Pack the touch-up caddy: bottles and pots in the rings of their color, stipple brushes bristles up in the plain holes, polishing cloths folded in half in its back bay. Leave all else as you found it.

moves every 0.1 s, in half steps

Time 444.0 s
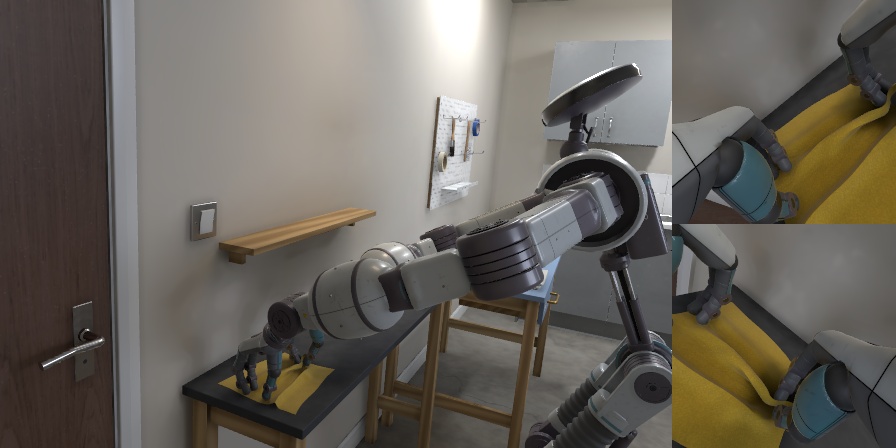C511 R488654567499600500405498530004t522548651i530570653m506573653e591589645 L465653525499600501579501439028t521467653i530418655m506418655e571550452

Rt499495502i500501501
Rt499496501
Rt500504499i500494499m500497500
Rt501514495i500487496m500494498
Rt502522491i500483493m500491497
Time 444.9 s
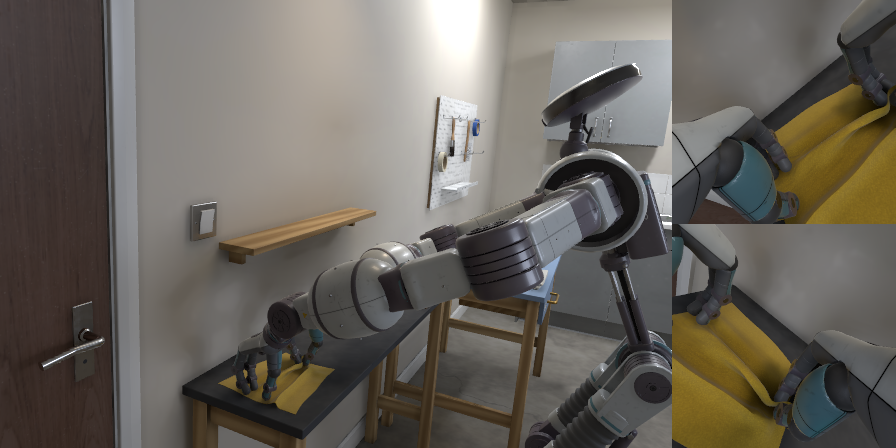C511 R488653567498600500405498530000t522550651i529568654m506569653e591589645 L465653525499600501579501439028t521467653i530418655m506418655e571550452

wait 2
Rt502523491m500492497
R499502498 L500506497
R499498498500500500500 L500500497
R499490498i500482492m501492496 L500492497501500502500
R500482500501500502500t503523490 L500484497502500503500
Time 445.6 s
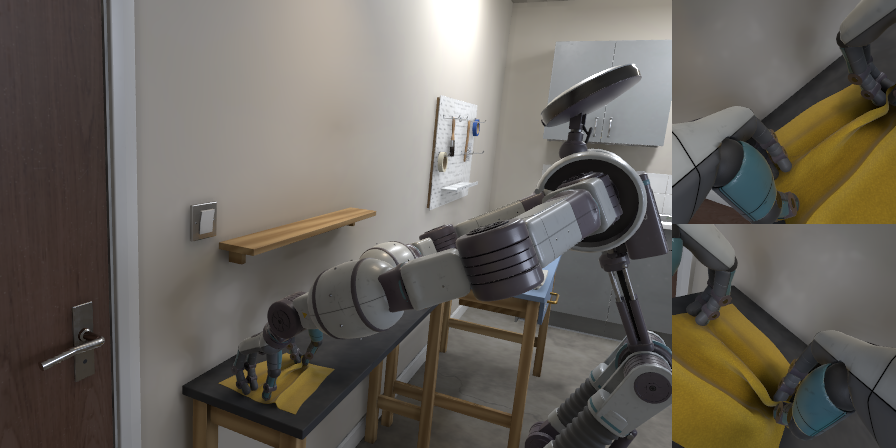C511 R488653566498600501405498530000t522550651i530568654m506568653e591589646 L465652525499600501579501439029t521467654i530418655m506418655e572550452

R500476500 L502480499
R500476500502500503500i498482493e495484506 L503482500502500503500t501499500
R499476498501500504500m500495498 L502486499502500503500
R499478498501500504500 L502486496502500503500
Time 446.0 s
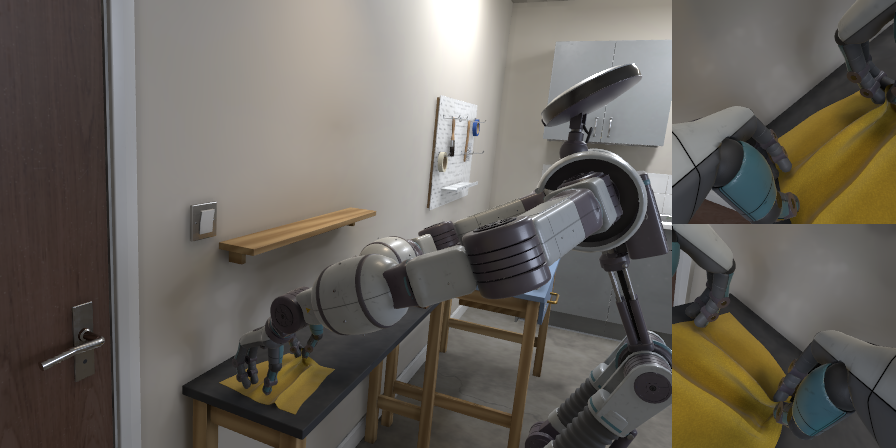C511 R488647566496600502405495530000t522551651i529568654m506565652e590586647 L465648524497600503579504439029t521467654i530418655m506418655e574548450

R500476497t503523490i500481492 L504488495502500503500
R500474497502500503500m500495498 L504486495502500503500
R500480497t503524490 L503490498
L502496499501500502500
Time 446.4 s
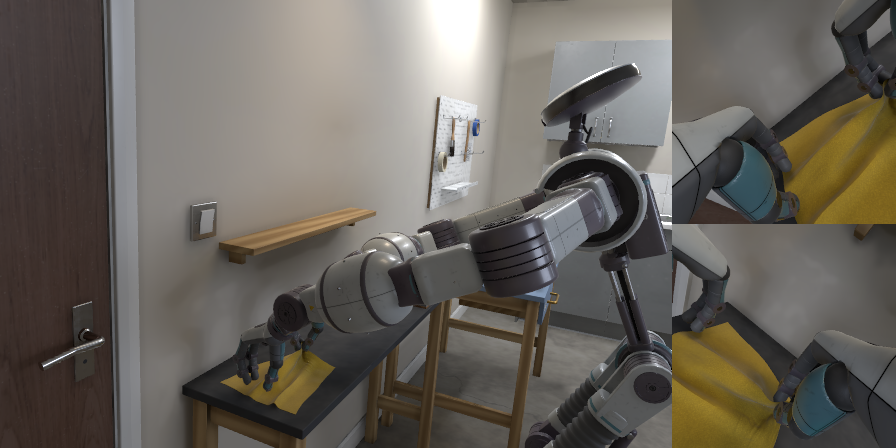C511 R488643566493600503405493530000t522550652i529568654m506565652e589585648 L466646524495600504579507439029t522467654i530418655m506418655e576547448

hold
hold
hold
L500500500
hold
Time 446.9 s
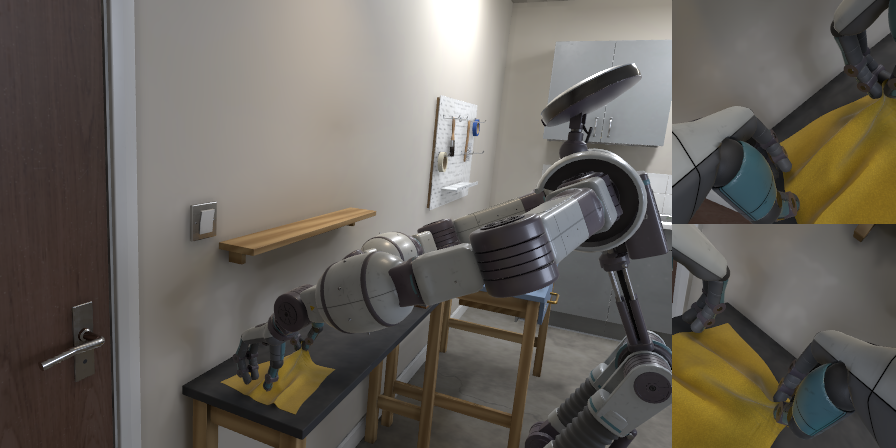C511 R488642566494600503405493530000t522551652i529568654m506565652e589585648 L466646524494600504579507439029t522467654i530418655m506418655e576547448

R503500500 L500498500
hold
hold
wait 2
R500492497498500501500 L503496500501500502500t500501499i500498500m500498500
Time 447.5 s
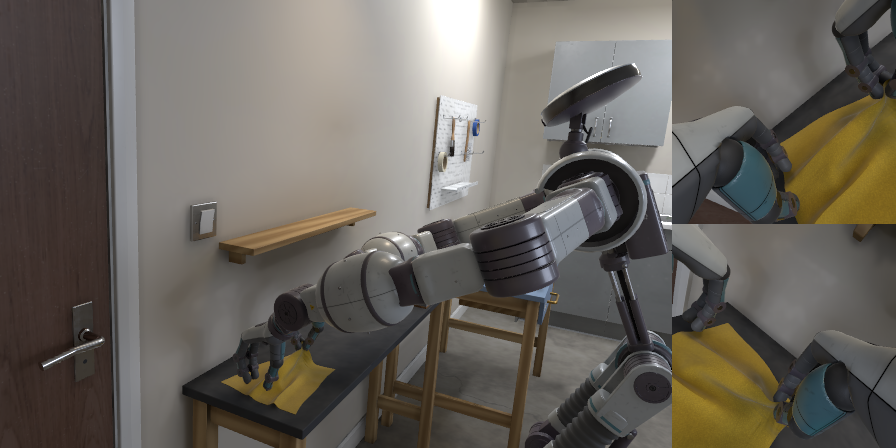C511 R488642566494600503405493530000t522551652i529568654m506565652e589585648 L466645524494600504579507439029t522467654i530418655m506418655e576547448

R502484496500500503500 L506492501503500505500t500503499i500496500m500496500
R503480498 L507490500503500505500
R505484497 L508490501503500505500
R503484498501500502500 L505492504503500505500
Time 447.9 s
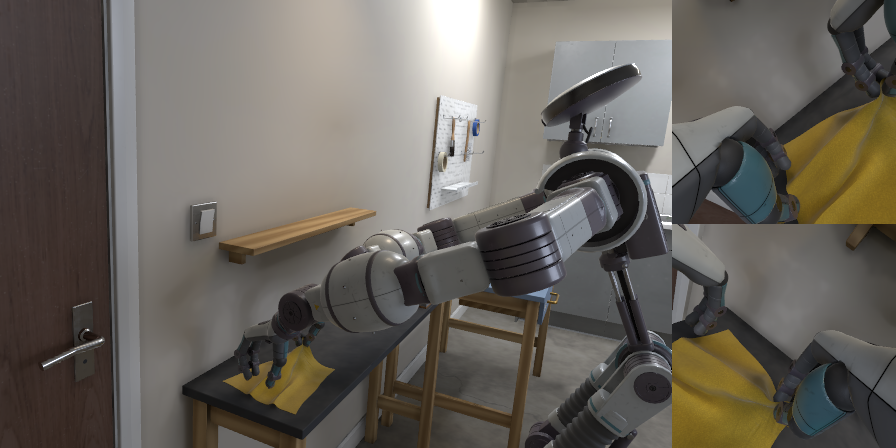C511 R488639565492600502405492530000t522551652i529568654m506565652e589584649 L467643524491599507579511439035t521470653i530414655m506414655e578545446

R503484498e495488503 L505494504503500505500
R503484498 L505496504503500505500
R503484498 L507496503505500504500
R503486498501500502500 L507498503505500504500
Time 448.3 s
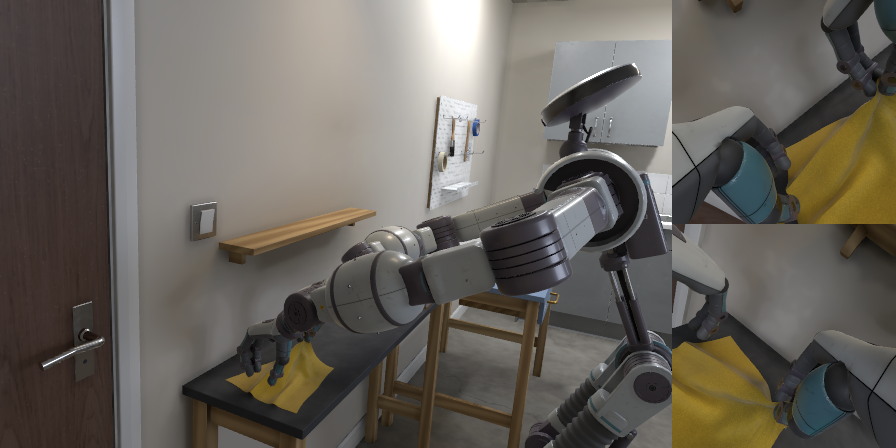C511 R489636565492600503405491530000t522551652i529568654m506565652e588582649 L468642525488599509578515440036t521470653i530414655m506414655e580545445

R502484496 L504498502503500505500
R502486496 L505500504
R502486499 L505500504502500503500
R502492499
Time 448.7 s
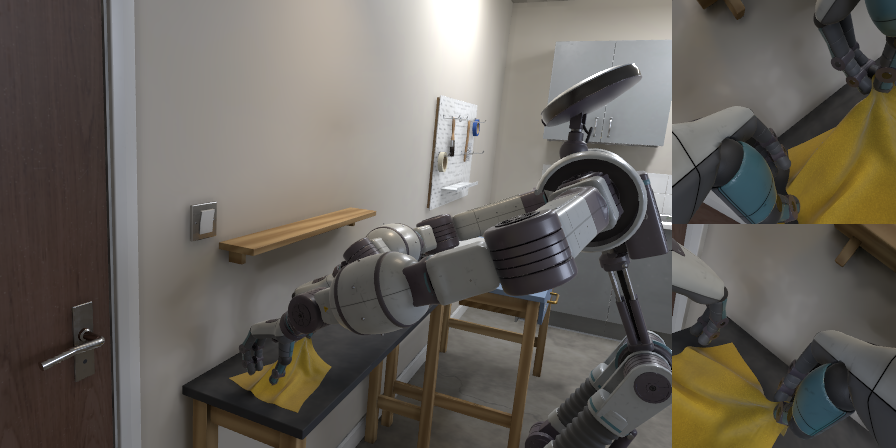C511 R489633564491600504405490530000t522551652i529568654m506565652e588581649 L469642525485598511578519440036t521470653i530414655m506414655e581544444

hold
hold
R500500500500500503500
hold
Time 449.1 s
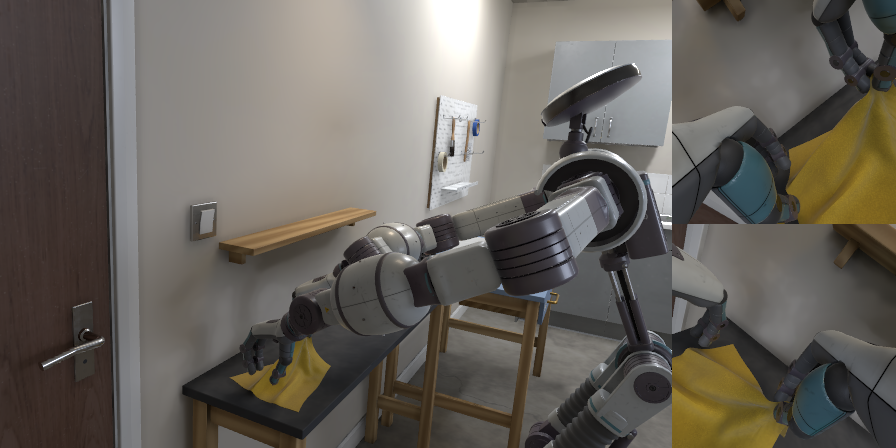C511 R490632564490599503405490530000t522551652i529568654m506565652e588581649 L469642525485598512578519440036t521470653i530414655m506414655e581544444

R498500501500500500500
R498500501
R500500500
hold
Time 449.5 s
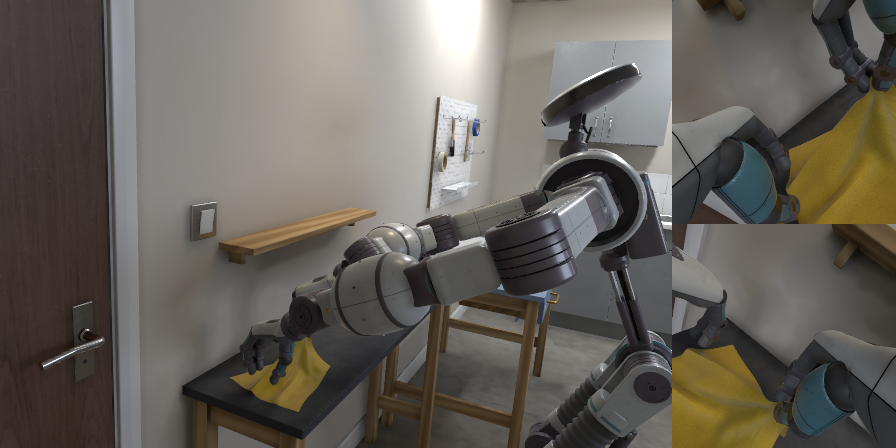C511 R489632564490599503405490530000t522551652i529568654m506565652e588581649 L469642525485598512578519440036t521470653i530414655m506414655e581544444

hold
L497500507497504495500t500501500i500499500m500499500
L495502511492508489500t500505500i500496500m500495500
L493504515491510487500t500508500i500492500m500492500
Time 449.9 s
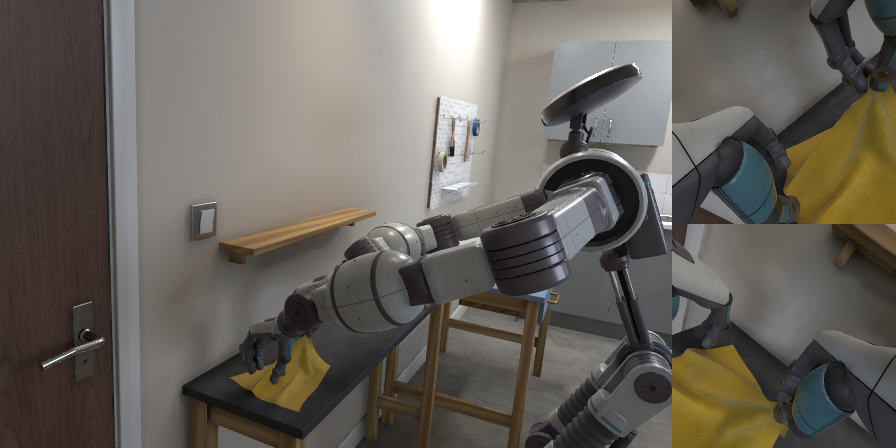C511 R490632564490599503405489530000t522551652i529568654m506565652e588581649 L469642527490599509576513437041t521472653i530411655m506411655e579545445

R497502500 L494506512490510490500t500511500i500490500m500490500
L497508510491508491500t500509500i500491500m500491500
L499508508494506492500
L499512506495504493500
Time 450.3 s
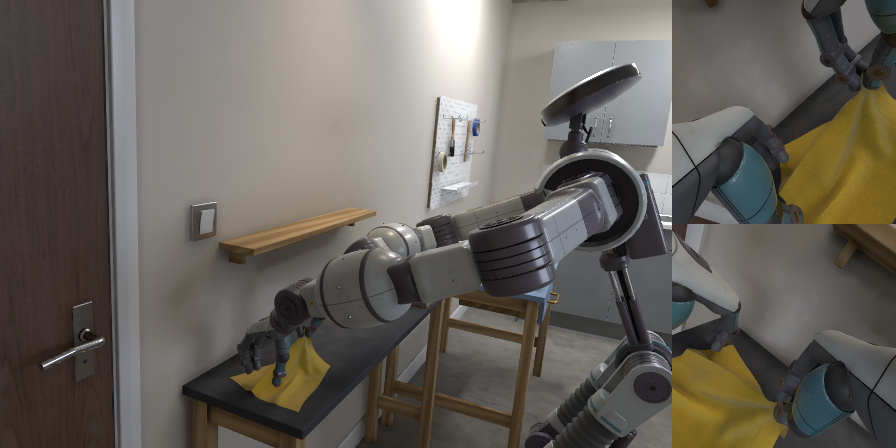C511 R489632564490599503405490530000t522551652i529568654m506565652e588581649 L468644528496600504573505432061t521482653i530401655m506401655e575547449

R500500500 L500516507497504495500
L500522507495502496500
R497502500 L500524503
L501522502499500498500e487502509
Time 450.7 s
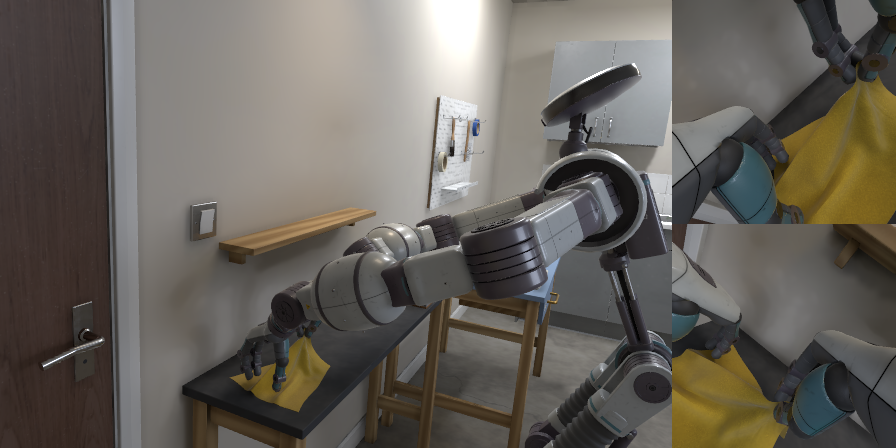C511 R489633564490599503405490530000t522551652i529568654m506565652e588581649 L468648529499600501573502431061t521483653i530401655m506400655e573549451

L500522500
L500518500
L502518499
R499500498 L502514499
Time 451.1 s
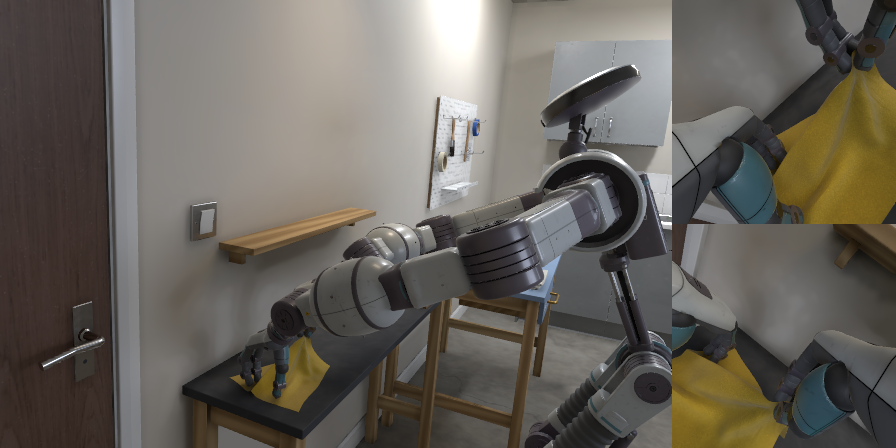C511 R489632564490599503405490530000t522551652i529568654m506565652e587581649 L468652529499600502573502431061t521483653i530401655m506400655e572549452

R499502498 L503512500
L502508499
L502506499
hold
Lt501501501
L500506500499500498500m500501500
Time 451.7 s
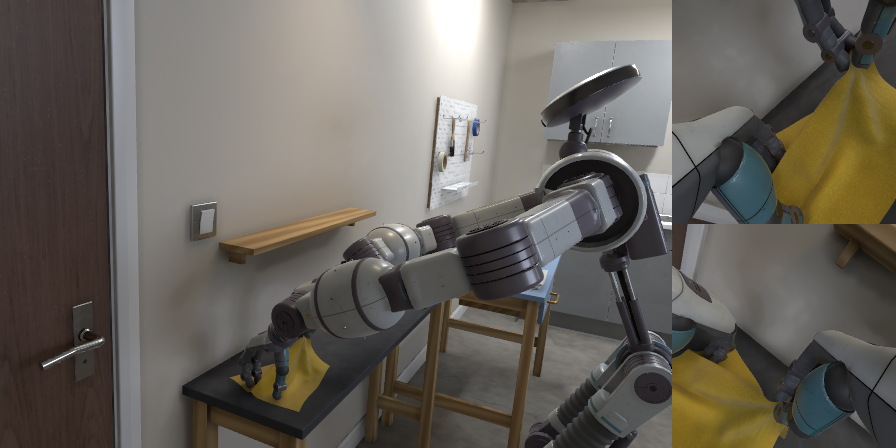C511 R489633564490599503405490530000t522551652i529568654m506565652e587582649 L469653529499600501573502431061t521483653i530401655m506400655e571550452

hold
hold
hold
Lt500496500i500504500m500504500
R499498498 Lt500495500i500505500m500505500
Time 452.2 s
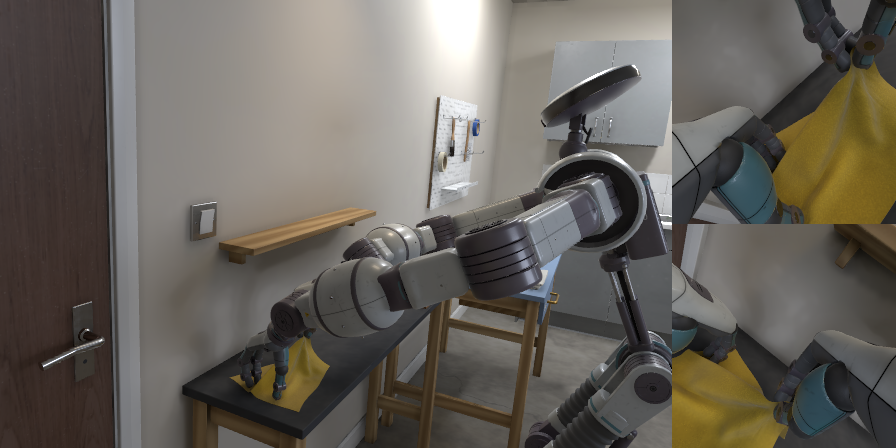C511 R489633564490599503405490530000t522551652i529568654m506565652e587582649 L468653530499600501573501431061t521483654i530402655m506401654e571550453

R502496499 L502508499i500505500
Li500505500m500505500
R500498500 Lt501495500i500505500m500505500
R499498498e500492500 Lm500505500
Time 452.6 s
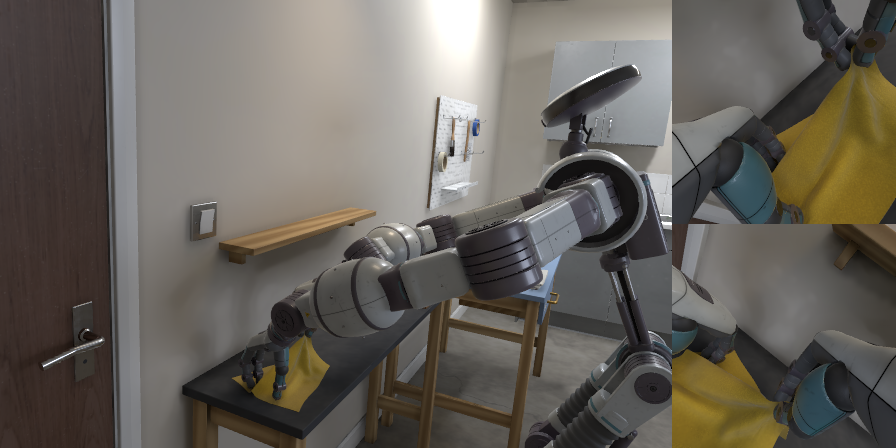C511 R489632564490599503405489530000t522551652i529568654m506565652e587581649 L469653529499600501573501431055t521482654i530408655m506405655e571550452

Lt501494500m500505500
R499498498 Lt501493499i500504499m500502499
R502502499 Lt502481497i500511498m500505499
Lt503470494i500518496m500509498
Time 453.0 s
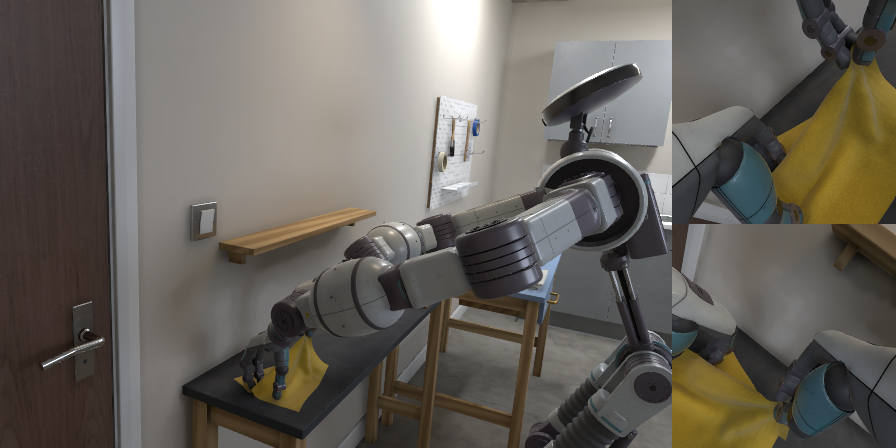C511 R490631563490599503405489530000t522551652i529568654m506565652e587580649 L469653529500600500573501431048t521479653i530414654m506409654e571549453

Lt503468493i500517496m500510498
Lt501481495m500509498
Lt500498500i500503500m500506500
Lt499507503i500499502
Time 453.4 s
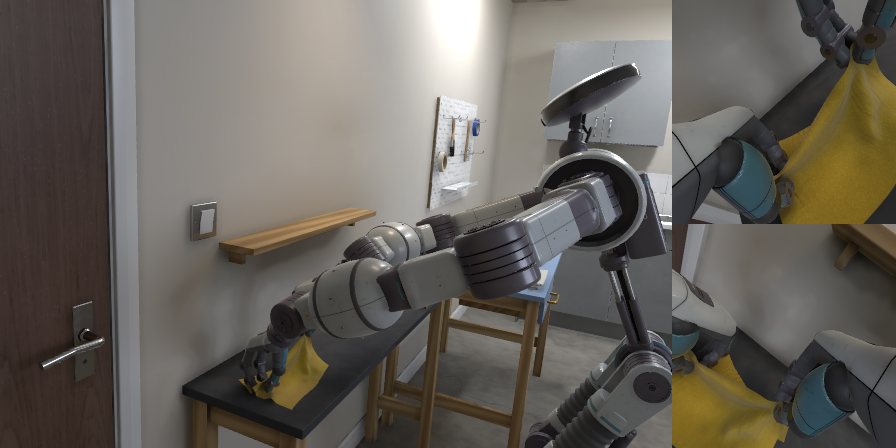C511 R489631564490599503405490530000t522551652i529568654m506565652e587580649 L468654530499600501573501431006t523451648i530429651m506419652e571550453

Lt499509503i500498502
Lt499507503i500498502m500502501
Lt499512503i500488502m500496502
Lt499514503i500482502m500491502
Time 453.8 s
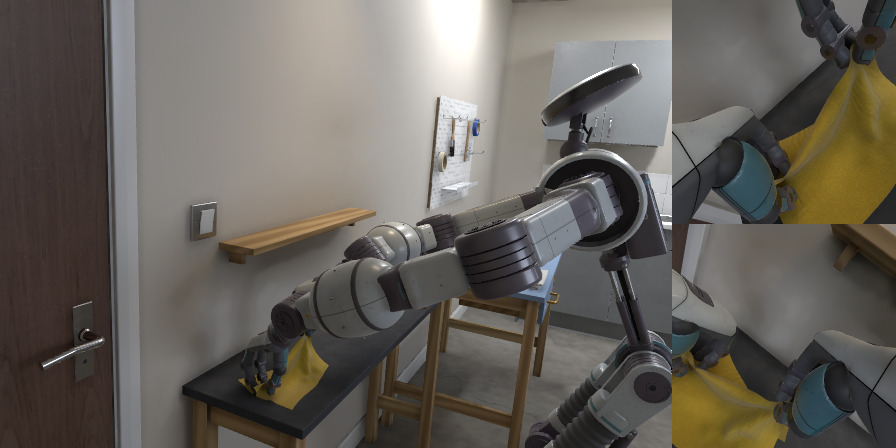C511 R489631564490599503405490530000t522551652i529568654m506565652e587580649 L468653530499600501573502431017t522460651i530425653m506420653e571549453

Lt499517502i500480501m500488501
Lt499516502i500484501m501488502
Lt499514501i500490500m501491501
Lt499512501
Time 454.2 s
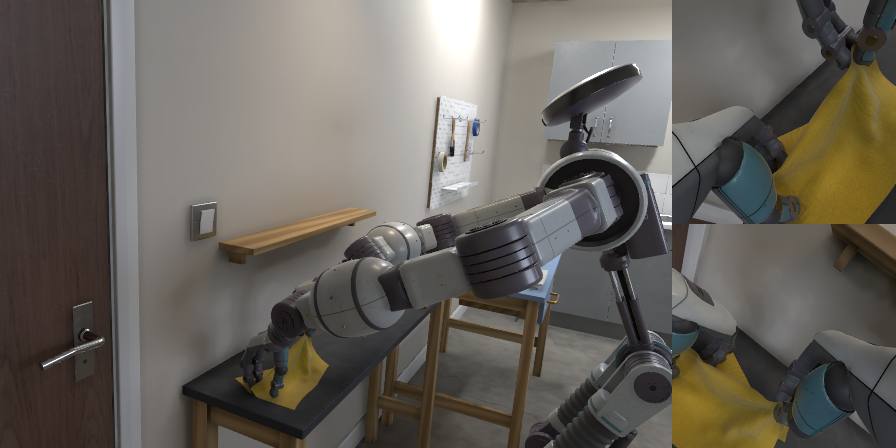C511 R490631563490599503405489530000t522551652i529568654m506565652e587580649 L469653530499600501573501431045t521472653i530404655m506409654e571549453

Li500501500m500495501
Li500506500
L502508496t500507501i500507500m499498501
Li500505500
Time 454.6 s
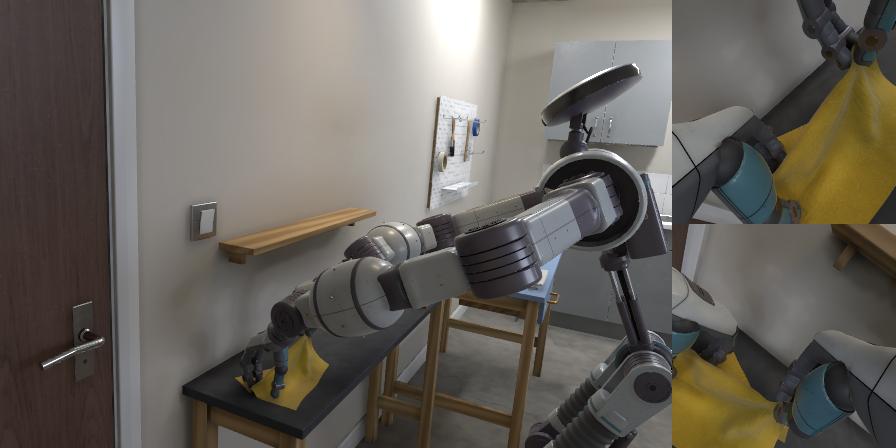C511 R490631564490599503405490530000t522551652i529568654m506565652e587580649 L468653530499600501573501431048t521476653i530408654m506408654e571549453

Lt500505501i500503500m499499501
Lm499500501
Lt501504500
R492500503 Lt501503500m500501500
R485500506 L502508496500500500500
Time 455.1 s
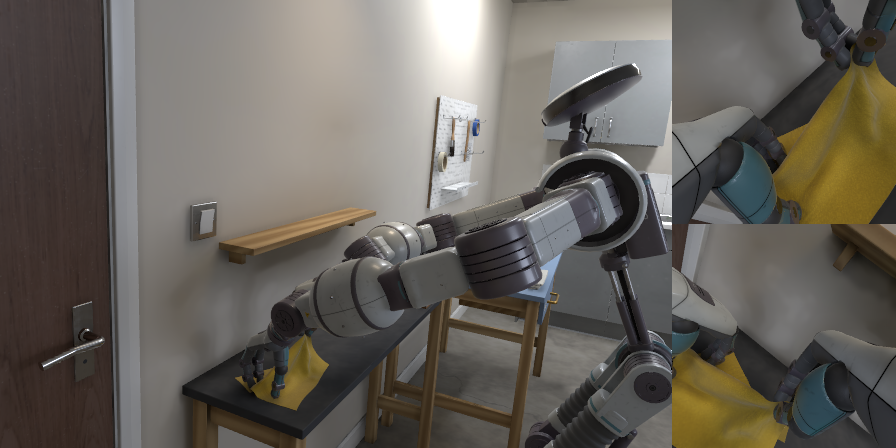C511 R489631564490599503405489530000t522551652i529568654m506565652e587580649 L469653530499600501572501431047t521477653i530411654m506408655e571549453

R481498508 L503508493t501501500m500501500
R481498508 Lm500502500
R484498509 L504508495m500503500
R489500505 Lt501501501
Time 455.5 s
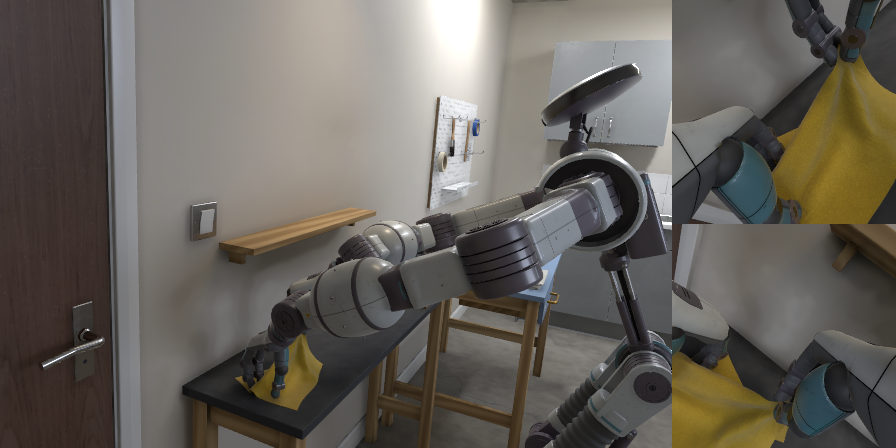C511 R486631566490599503405490530000t522551652i529568654m506565652e587580648 L469653530499600501572502431046t521476653i530411654m506408655e571549452

R492500503 L504508495t501500501m500504500
hold
R496500501 Lt501500500
Lm500503499
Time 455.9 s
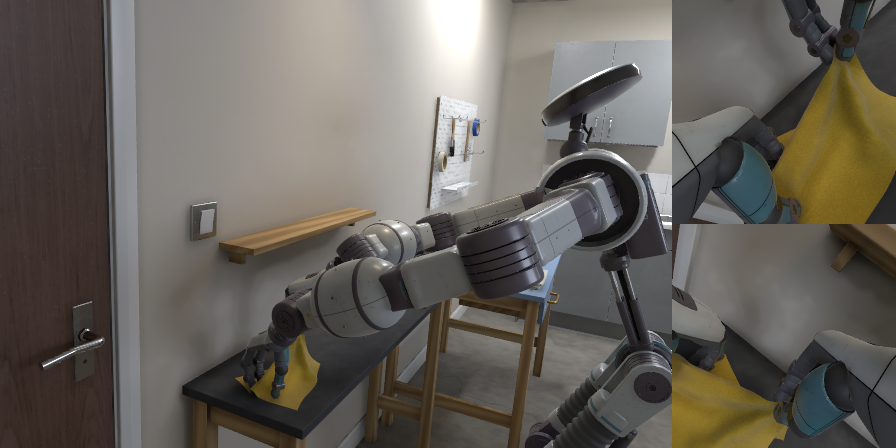C511 R485631566490599503405490530000t522551652i529568654m506565652e587579648 L469653529499600501572502431043t521474654i530411654m506410655e571549452

R496502501 L502508496
hold
L502508496
hold
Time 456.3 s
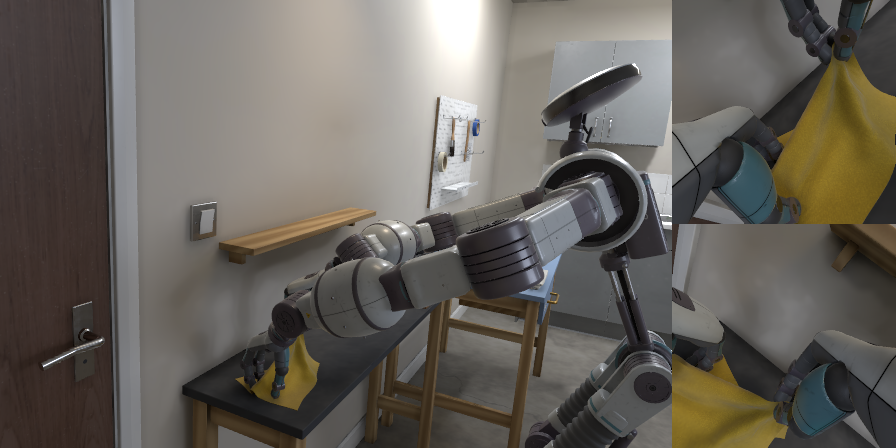C511 R484631566490599503405490530000t522551652i529568654m506565652e587579648 L469653529499600501572501431041t522473653i530411654m506412654e572549452

R498500501 L503508498
hold
Lm500499500
R497502500
hold
Lt501503501
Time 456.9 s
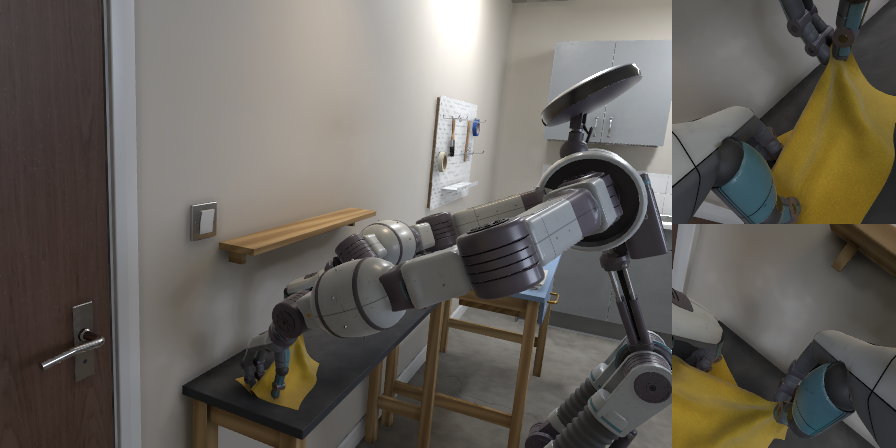C511 R484631566490599503405490530000t522551652i529568654m506565652e587579648 L469653529499600501572501431040t521472653i530411654m506412654e572549452

Lt501504501
Lm500499501
hold
Lt500505501
Lt500508501i500498500m500495501
L500506497
Lt501509500i500498500m500494500
Lt501509500
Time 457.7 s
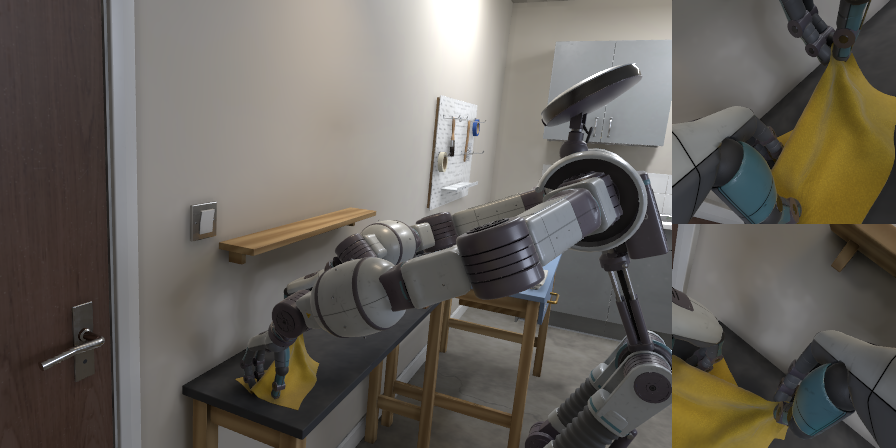C511 R484631567490599503405490530000t522551652i529568654m506565652e587579648 L469653529499600501572501431045t522474653i530409654m506409655e572549452

L502506499
hold
Lm500497500
Lt500497500i500503500m500503500
Lt500495500i500505500m500504500
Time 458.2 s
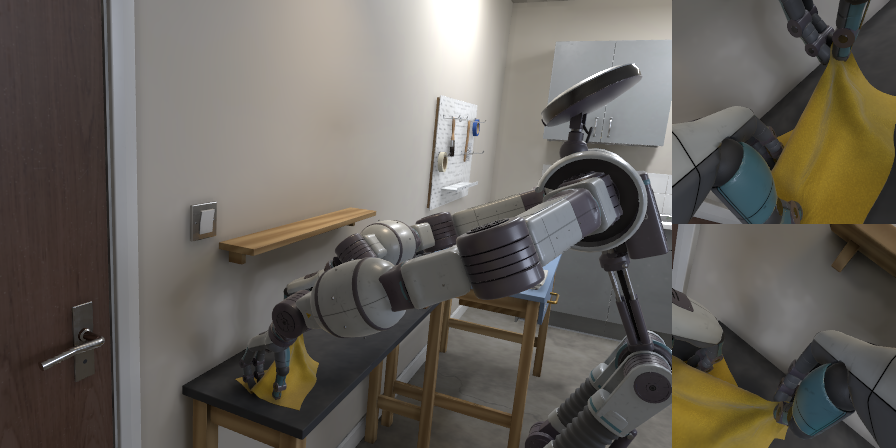C511 R484631566490599503405490530000t522551652i529568654m506565652e587579648 L469653529499600501572501431049t522477653i530409654m506406654e572549452

hold
Lt500495500i500505500m500505500
Li500505500m500505500
Lt500495500i500505500
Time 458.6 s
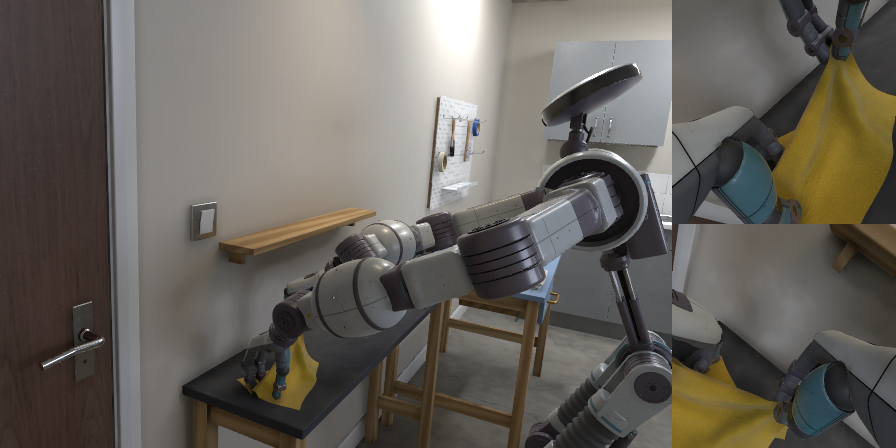C511 R484631566490599503405489530000t522551652i529568654m506565652e587579648 L470653529499600501573501431041t521475653i530415655m506412654e572549452

Li500505500m500505500
Lt500494500i500505500m500505500
Lt500493500i500505500
Lt500498500i500505500m500505500
